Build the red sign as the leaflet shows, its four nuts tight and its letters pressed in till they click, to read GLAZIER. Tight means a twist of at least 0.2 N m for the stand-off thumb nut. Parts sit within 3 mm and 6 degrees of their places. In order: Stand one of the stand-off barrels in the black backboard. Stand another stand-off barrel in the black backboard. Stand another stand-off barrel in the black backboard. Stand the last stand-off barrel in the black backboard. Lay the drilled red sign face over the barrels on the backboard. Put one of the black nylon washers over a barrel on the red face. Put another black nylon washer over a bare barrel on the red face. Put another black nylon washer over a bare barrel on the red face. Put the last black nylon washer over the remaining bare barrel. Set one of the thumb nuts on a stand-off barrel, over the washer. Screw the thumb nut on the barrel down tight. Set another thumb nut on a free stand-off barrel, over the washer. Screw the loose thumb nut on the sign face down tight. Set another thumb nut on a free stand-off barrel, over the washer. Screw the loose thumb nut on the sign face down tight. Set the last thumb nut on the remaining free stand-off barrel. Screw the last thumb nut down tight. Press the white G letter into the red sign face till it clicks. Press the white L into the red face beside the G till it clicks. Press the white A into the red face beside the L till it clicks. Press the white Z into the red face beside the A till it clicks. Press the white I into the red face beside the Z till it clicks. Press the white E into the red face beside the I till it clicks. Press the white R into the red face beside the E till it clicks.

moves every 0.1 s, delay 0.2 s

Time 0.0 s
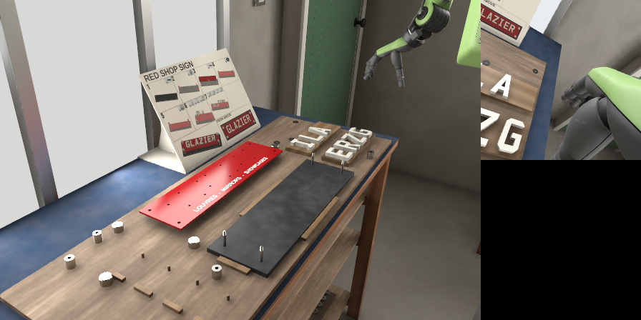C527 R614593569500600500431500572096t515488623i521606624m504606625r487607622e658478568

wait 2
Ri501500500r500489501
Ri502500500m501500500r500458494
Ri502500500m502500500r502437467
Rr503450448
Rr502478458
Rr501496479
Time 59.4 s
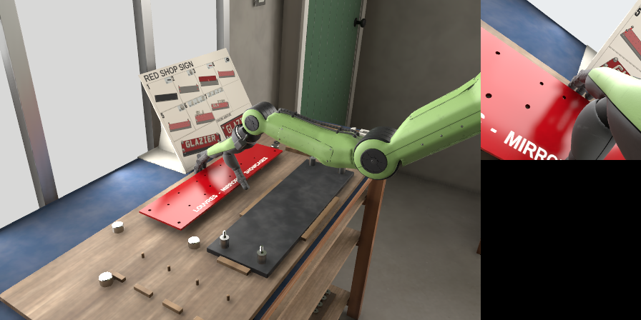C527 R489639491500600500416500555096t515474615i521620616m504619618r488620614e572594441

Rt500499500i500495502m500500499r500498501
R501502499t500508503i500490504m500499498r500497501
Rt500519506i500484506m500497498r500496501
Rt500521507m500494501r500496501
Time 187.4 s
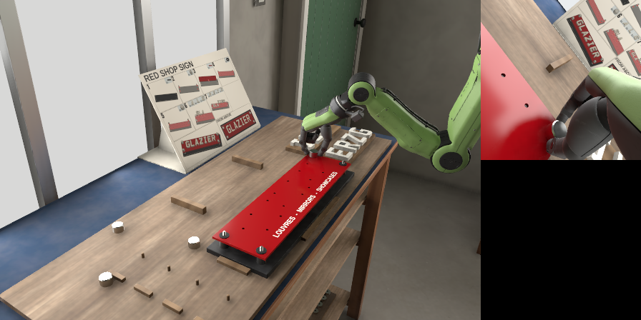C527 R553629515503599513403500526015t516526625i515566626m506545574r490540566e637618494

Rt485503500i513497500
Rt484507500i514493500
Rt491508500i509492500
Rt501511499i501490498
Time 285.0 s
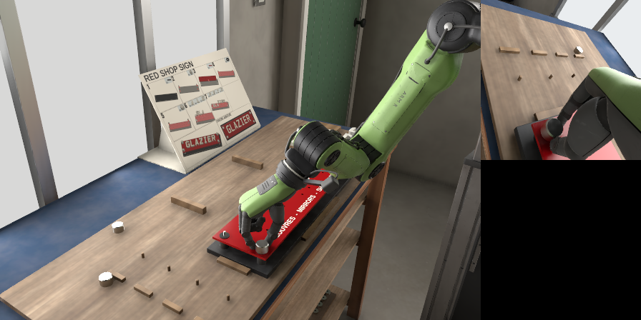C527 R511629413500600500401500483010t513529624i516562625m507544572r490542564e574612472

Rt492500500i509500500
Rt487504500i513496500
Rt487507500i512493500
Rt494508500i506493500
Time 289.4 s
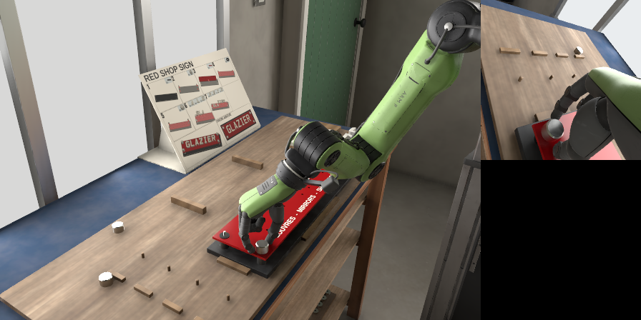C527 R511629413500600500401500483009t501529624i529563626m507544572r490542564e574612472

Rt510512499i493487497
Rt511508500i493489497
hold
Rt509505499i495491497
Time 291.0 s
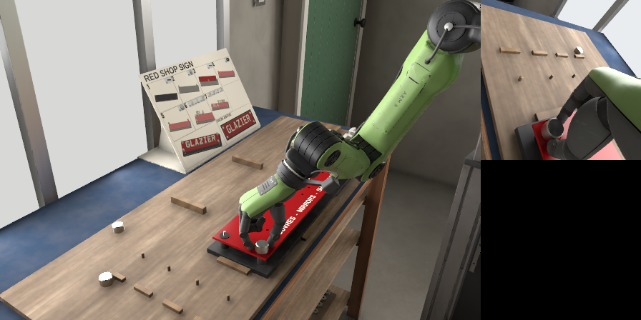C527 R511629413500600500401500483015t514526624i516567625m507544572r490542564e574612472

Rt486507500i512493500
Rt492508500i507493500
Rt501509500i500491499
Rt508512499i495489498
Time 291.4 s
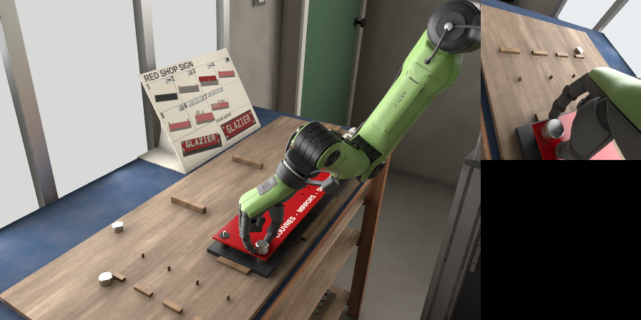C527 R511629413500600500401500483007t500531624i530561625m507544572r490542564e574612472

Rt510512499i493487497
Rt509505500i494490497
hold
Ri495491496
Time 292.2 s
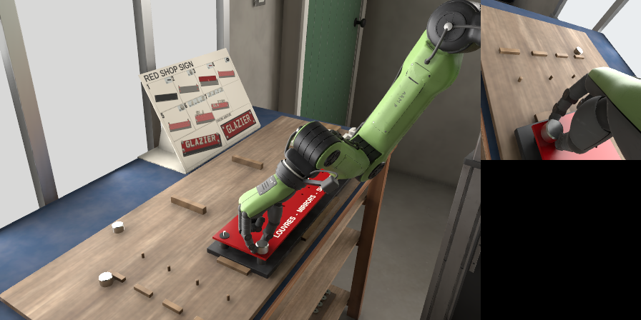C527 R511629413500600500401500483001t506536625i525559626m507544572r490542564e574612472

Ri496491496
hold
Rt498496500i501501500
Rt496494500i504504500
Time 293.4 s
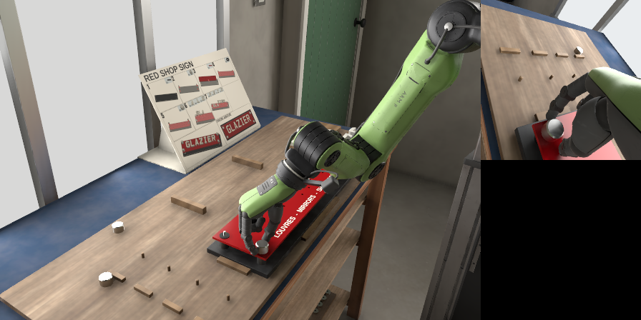C527 R511629413500600500401500483004t499533624i531560625m507544572r490542564e574612472

Rt510507500i493489497
hold
Ri496490497
Rt508504499
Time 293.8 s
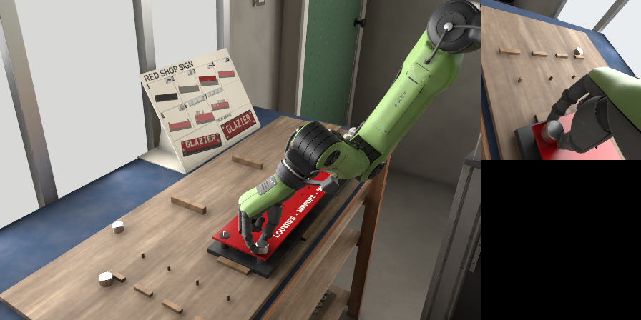C527 R511629413500600500401500483000t505538624i527559626m507544572r490542564e574612472

hold
Ri497491496
R501501500
hold
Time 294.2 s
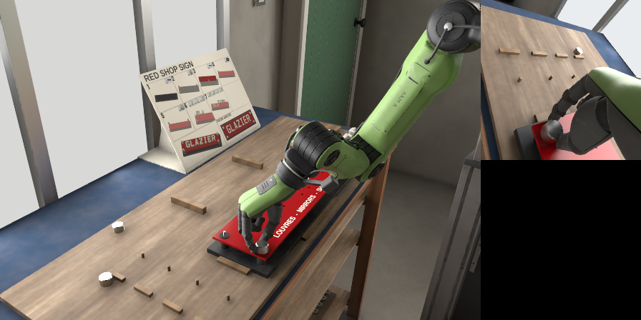C527 R510629413500600500401500483000t505537624i526559626m507544572r490542564e574612472

hold
Rt504508499i497489497
Rt500502500i500494498
Rt495496500i503500499
Rt495494500i504502499
Rt499492500i500504500
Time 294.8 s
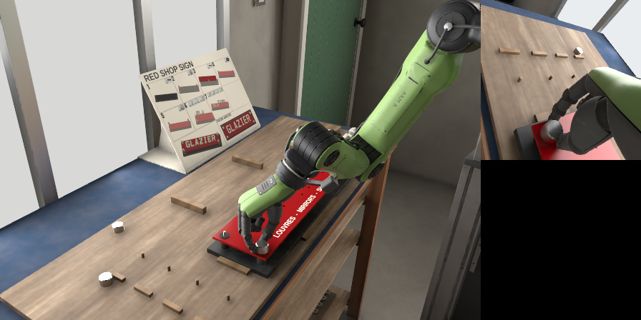C527 R510629413500600500401500483000t504537624i527559626m507544572r490542564e574612472

Rt506492500i494506500
Rt512493500i488506500
Rt512495500i488504500
Rt499501500i501500500
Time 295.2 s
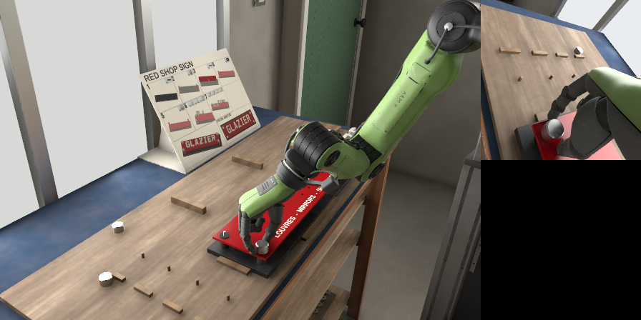C527 R511629413500600500401500483011t505529624i526565625m507544572r490542564e574612472

Rt502500500i498501500m499499502r500499502
Rt503500500i498501500m499499503
Rr500499502
R502499498502496500500t503499500i498502500m500500501
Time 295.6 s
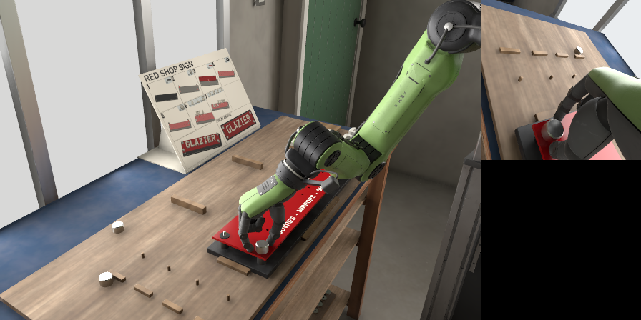C527 R511629413500600500401500483014t511527624i519567625m506544573r490541565e574612472

R503498495504492501500i498501500
R503499495505490502500
R502499497505490502500
R501500499506490502500
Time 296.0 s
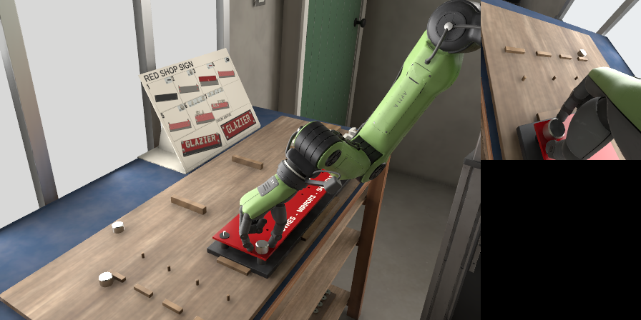C527 R512629412499600504403500475016t515526624i516569625m506543574r490540566e575613471

R500500499506490502500
R500500499504493502500
hold
R501500500500500500500
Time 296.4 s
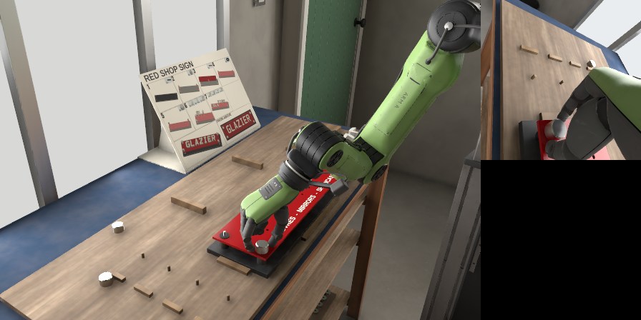C527 R512629412495599512408500461016t515525624i515569625m506543574r490540566e575613470

hold
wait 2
Rt500504500i500496500
hold
Rt500504500i500495500
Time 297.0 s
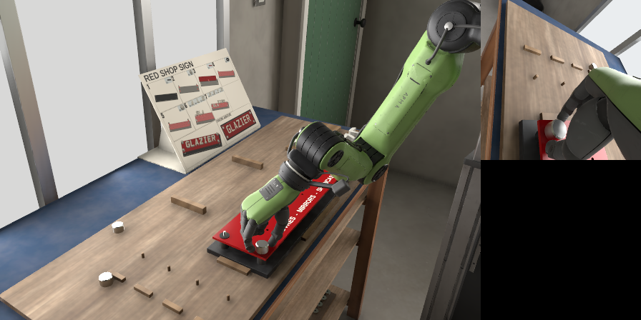C527 R512629412495599512408500460015t515526624i515568625m506543574r490540566e575613470

Rt499504500i500495500
Rt499500500i500499500
Rt500504499i501495499m500500499r500500499
Rt501509497i501490497m500500497r500500497
Rt502513496i502488496
Rt501512497m500500497r500500497
Rt501513497i502487496m500500497r500500497
Rm500500497
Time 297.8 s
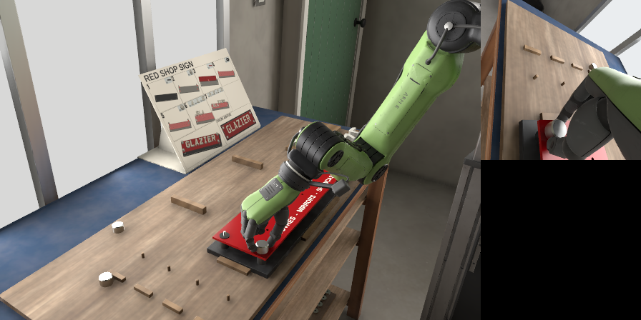C527 R512629412495599512408500460009t516530624i516563625m506543572r490541563e575613470

Rm500500497r500500497
Rm500500497
Rm500500497r500501497
hold
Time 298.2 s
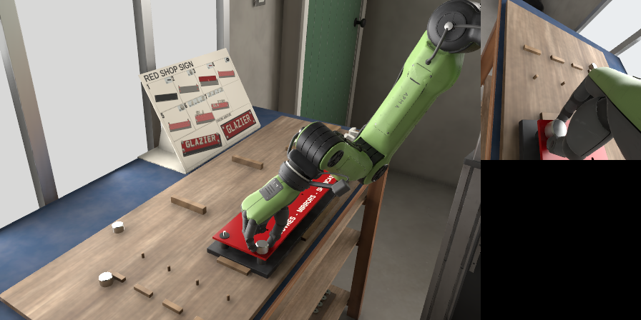C527 R512629412495599512408500460009t516530624i515563625m506544568r490541560e575613470

Rm500500497r500501498
hold
Rm500501498r500501498
hold
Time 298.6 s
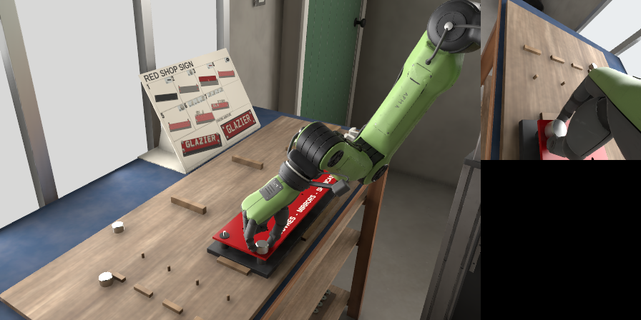C527 R512629412495599512408500460009t516530624i515563625m506544564r490542557e575613470

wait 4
Rt500508498i501492498m500500501r500500501
Rt500496500i500504500m500500502r500499502
Rt499495500i501505500m500500503
Rt494497500i506503500m500500503r500499502
Rt488501500i511499500r500500502
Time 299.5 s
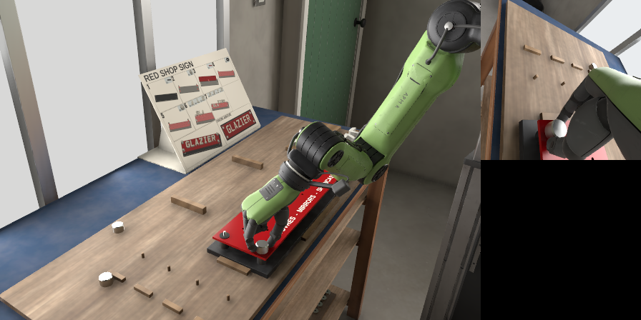C527 R512629412495599512408500460012t515528624i515565625m506544565r490542557e575613470

Rt486506500i513494500m500500502r500500502
Rt490508500i509493500r500500502
Rt498509500i502491499m500500502
Rt507512499i496488497
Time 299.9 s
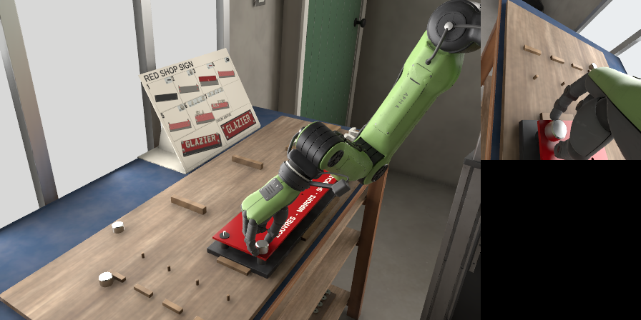C527 R512629412495599512408500460010t502529624i528564625m506544568r490542559e575613470

Rt511513498i493486496r500500501
Rt512508499i494489497
hold
Rt512508498i494489495m500500501
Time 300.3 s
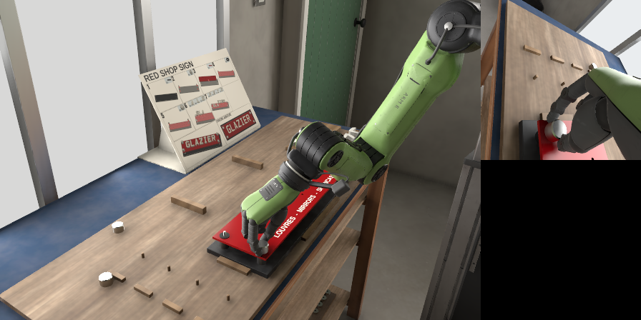C527 R512629412495599512408500460000t503536624i528559625m506544569r490541561e575613470

Rt511509497
Rt512510497i493489495
Rt512511496i494488495
Rt512512496i494488495r500500501
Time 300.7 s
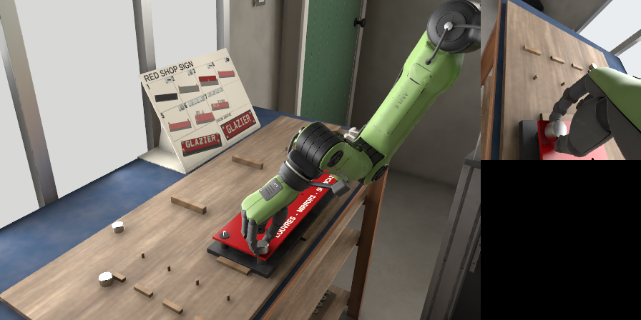C527 R512629412495599512408500460005t507533624i524561626m506544570r490541561e575613470

hold
Rt510514495i498486495
Rt504499500i498500500
Rt502496500i499503500
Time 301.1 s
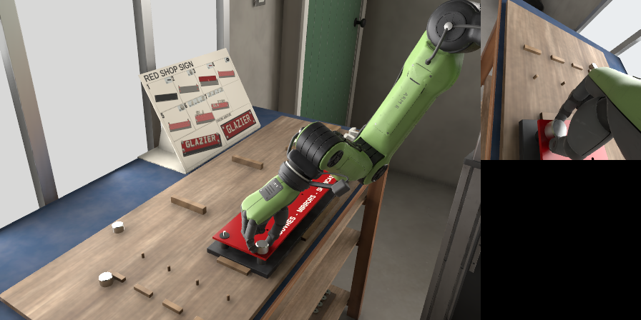C527 R512629412495599512408500460008t514531624i516564625m506544570r490541562e575613470

Rt501495500i500504500
Rt497497500i503502500
Rt491500500i509500500
Rt486504500i513496500
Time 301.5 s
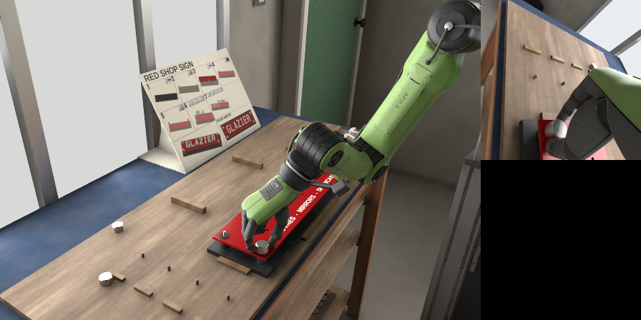C527 R512629412495599512408500460014t515527624i516567626m506544570r490541562e575613470

Rt487507500i512493500
Rt494508500i505492499
Rt504511499i498489497
Rt510514498i493487496
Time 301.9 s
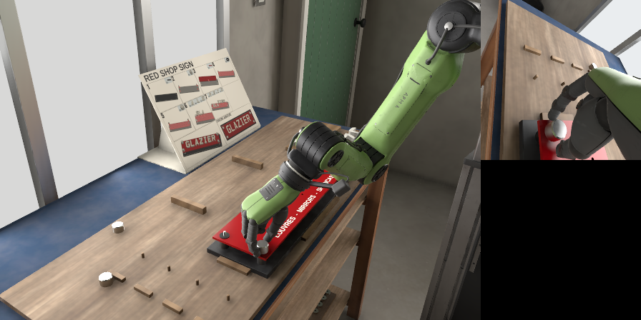C527 R512629412495599512408500460006t500532625i530561626m506544570r490541562e575613470

Rt512509499
hold
Rt511508499i494489496
Rt512509498
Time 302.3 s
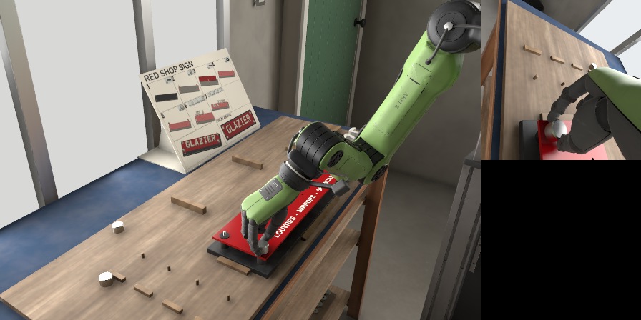C527 R512629412495599512408500460002t504535625i528560626m506544570r490541562e575613470

Rt512510497i493488495
Rt513511496i494488495
Ri494487495
Rt511513496i496486495
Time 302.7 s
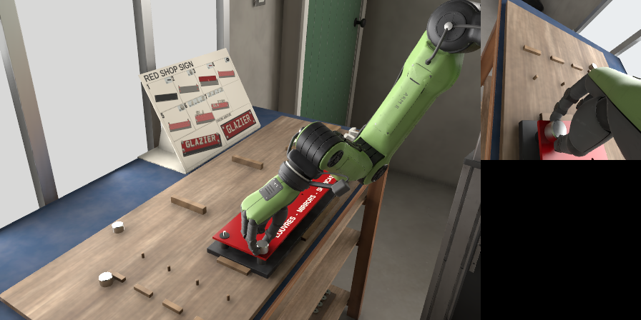C527 R512629412495599512408500460006t508533625i522563626m506544570r490541562e575613470

Rt509514495i497485495
Rt503499499i497499499
Rt501497499i499502499
Rt500495500i500504500
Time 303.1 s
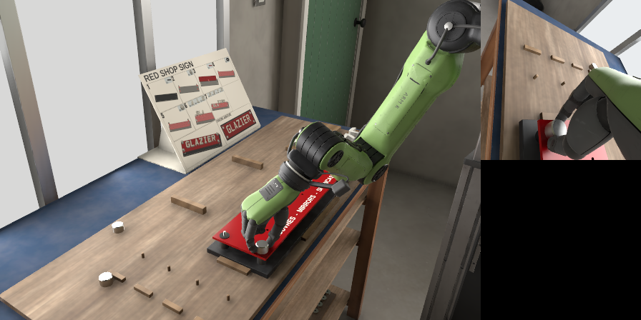C527 R512629412495599512408500460009t516531624i515564626m506544570r490541562e575613470

Rt498496500i502503500
Rt493499500i507501500
Rt488503500i512497500
Rt487506500i513494500
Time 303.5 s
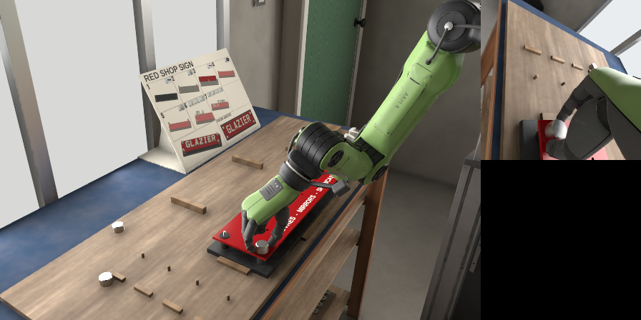C527 R512629412495599512408500460015t514526624i517568625m506544570r490541562e575613470

Rt491508500i508493500
Rt500510500i501491499
Rt507513499i494487497
Rt511513498i493486495
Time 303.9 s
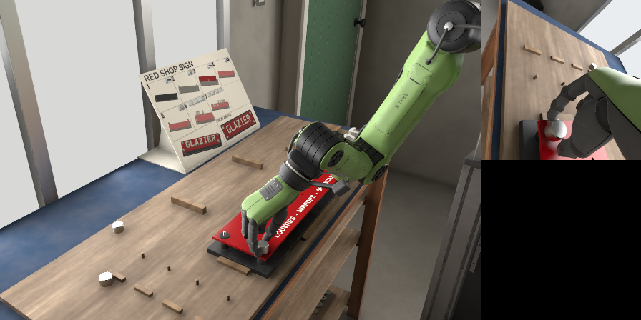C527 R512629412495599512408500460006t500532624i531561625m506544570r490541562e575613470

Rt512508499i494489496
Ri494490496
Rt512508498
Rt511509497i493489495
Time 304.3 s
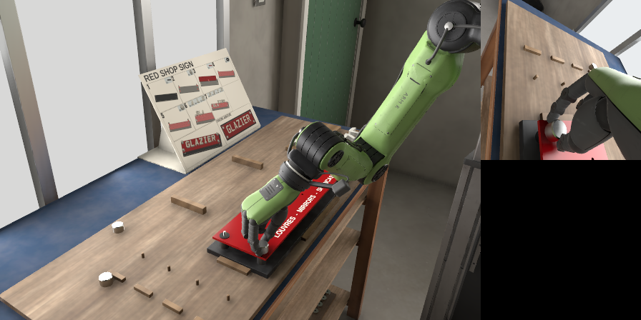C527 R512629412495599512408500460002t504535625i528559625m506544570r490541562e575613470

Rt511510496
Rt511512496i494488495
Rt510513496i495487495
Rt510514495
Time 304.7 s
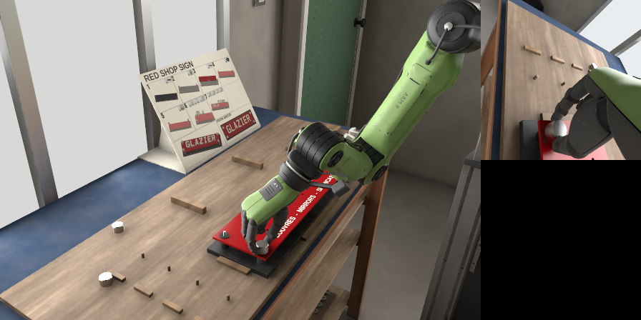C527 R512629412495599512408500460007t510532624i522562626m506544570r490541562e575613470

hold
Rt503498500i498501500
Rt502495500i499504500
Rt501495500i500504500
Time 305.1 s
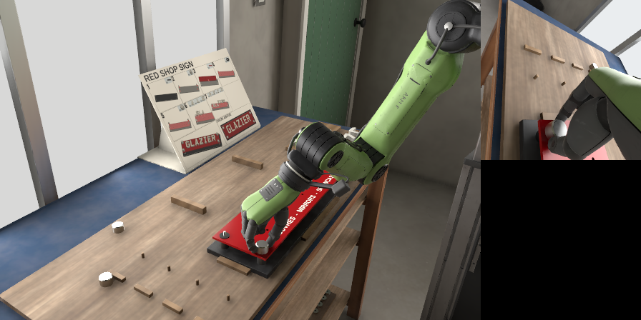C527 R512629412495599512408500460009t514530624i516564625m506544570r490541562e575613470

Rt496497500i504502500
Rt489501500i509499500
Rt486505500i513495500
Rt488507500i511494500
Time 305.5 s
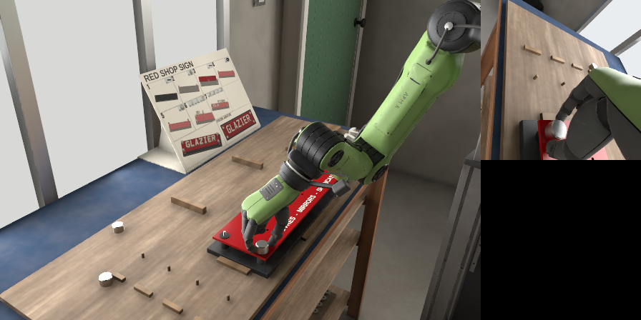C527 R512629412495599512408500460015t511526624i520567626m506544570r490541562e575613470

Rt496509500i504492499
Rt505512499i496489497
Rt511514498i493486496
Rt512508499i494489497
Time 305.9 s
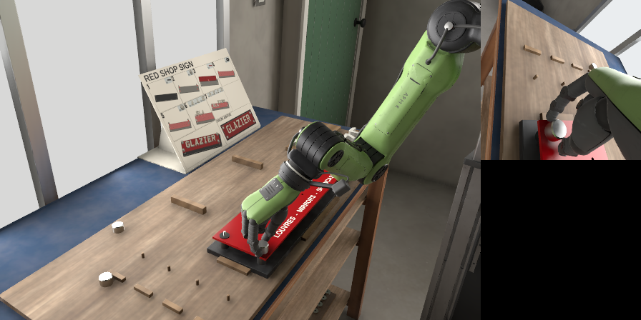C527 R512629412495599512408500460001t502536624i529559625m506544570r490541562e575613470

hold
Rt511508499i494490496
Rt512509497i494489495
Rt512510497i493489495
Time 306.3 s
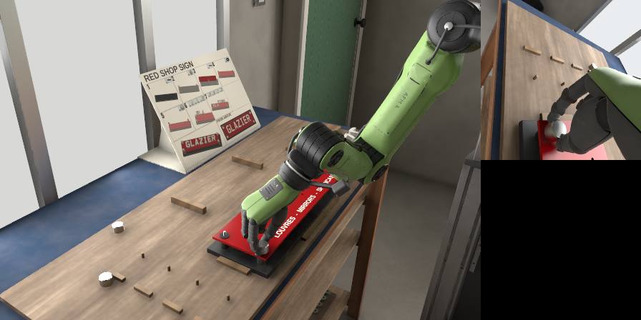C527 R512629412495599512408500460002t504535625i528559626m506544570r490541562e575613470

Rt513511496
Ri494488495
Rt512513496
Ri497487495
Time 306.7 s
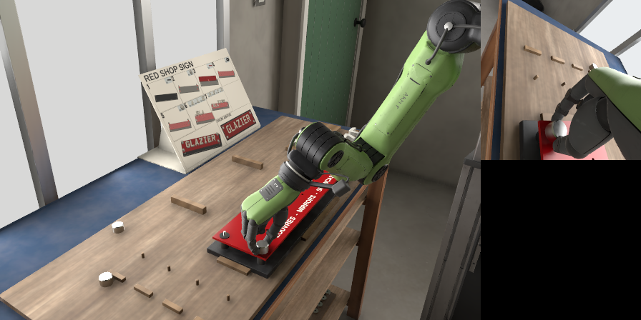C527 R512629411495599512408500460007t509532624i521562626m506544570r490541562e575613470

Rt506499500i497501500
Rt505496500i498503500
Rt504495500i498505500
Rt499496500i502503500
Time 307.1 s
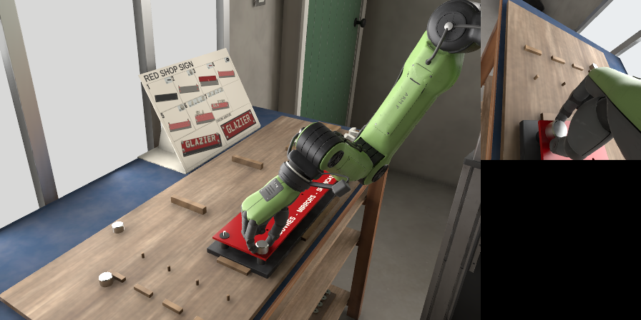C527 R512629411495599512408500460010t513530625i516564626m506544570r490541562e575613470

Rt492499500i508500500
Rt487504500i513496500
Rt486507500i512493500
Rt493508499i507493499
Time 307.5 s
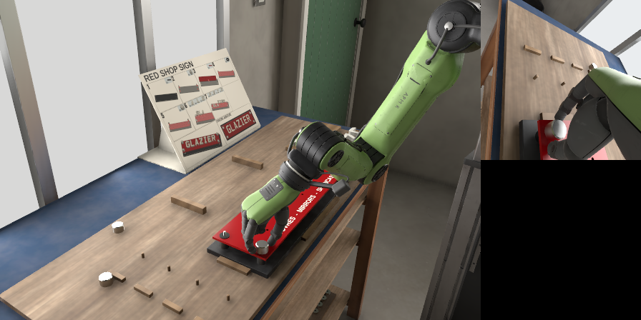C527 R512629412495599512408500460015t510526625i521567626m506544570r490541562e575613470

Rt502510499i499490498
Rt509513498i494487496
Rt511513498i493486496
Rt511508499i494490496
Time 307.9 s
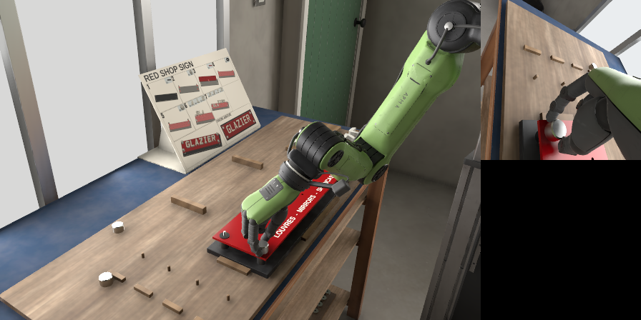C527 R512629412495599512408500460001t502536624i530559625m506544570r490541562e575613470

Rt512508499i494490496
R500500500t512508498i493490496
Rt512509497
Rt513510497i493489495
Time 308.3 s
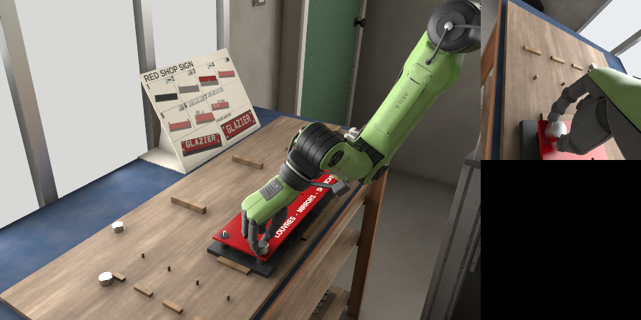C527 R512629411495599512408500460002t504535624i527560625m506544570r490541562e575613470

Rt514511496
Ri494488495
Rt514513496
hold
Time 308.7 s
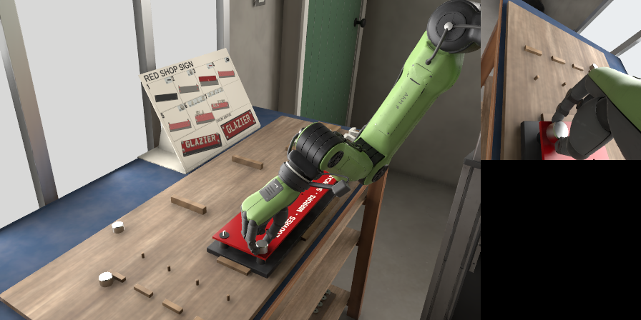C527 R512629411495599512408500460006t506532623i520562625m506544570r490541562e575613470

Rt510497501i497503500
Rt509495501i498506500
Rt507495500i499506500
Rt497499500i505502500
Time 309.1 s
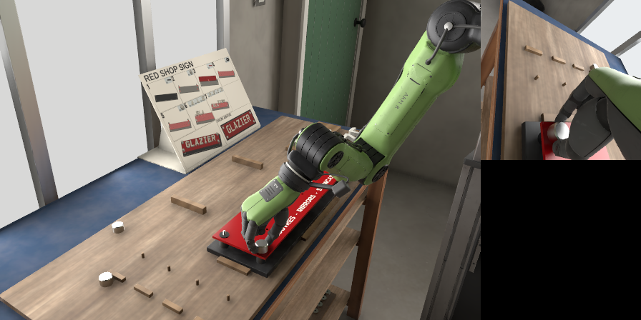C527 R512629411495599512408500460013t513527624i516565625m506544570r490541562e575613470

Rt489502500i511498500
Rt486506500i513494500
Rt490508500i510493500
Rt498509500i502492499
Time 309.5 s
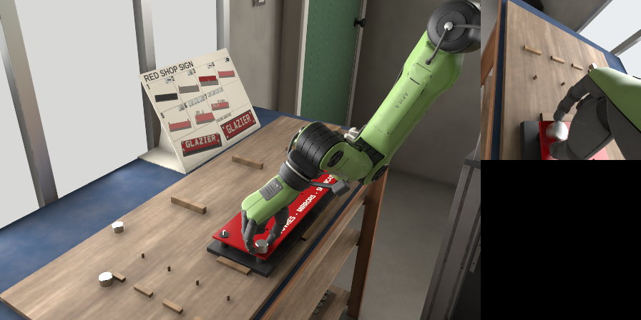C527 R512629412495599512408500460012t504528624i526565625m506544570r490541562e575613470

Rt507512499i496488497
Rt511514498i493486496
Rt512509499i494490497
Rt512509499
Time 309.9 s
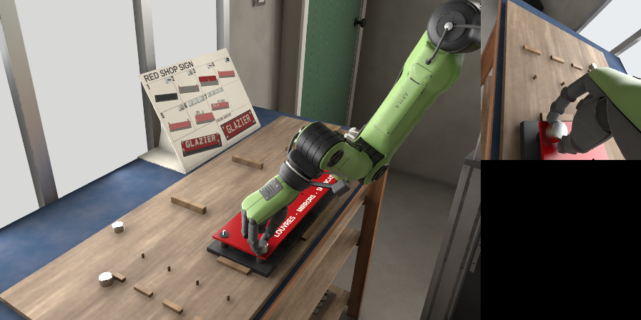C527 R512629412495599512408500460001t502535625i528558625m506544570r490541562e575613470

Rt512509498i494490496
Rt513510497
Ri495490495
Rt515512496i495490495
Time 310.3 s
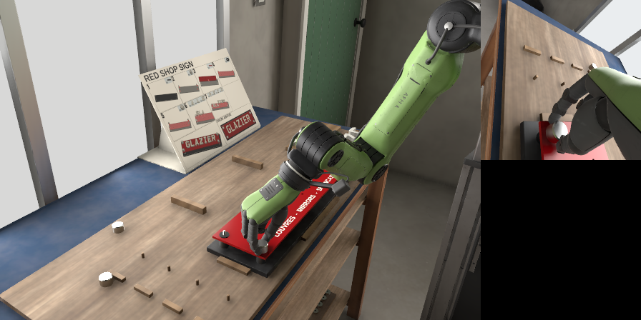C527 R512629411495599512408500460004t503533624i525559625m506544570r490541562e575613470

Ri494490496
Rt514513496i495489496
hold
Rt510512497i499489497
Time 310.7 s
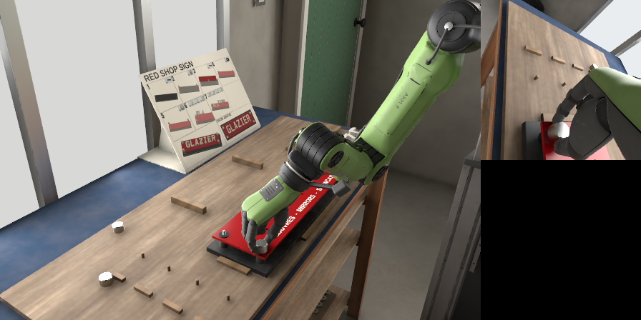C527 R512629411495599512409500460007t506531624i519561625m506544570r490541562e575613470

Rt509505499i498497499
Rt509497500i497505500
Rt509495500i498507500
hold
Ri500502500
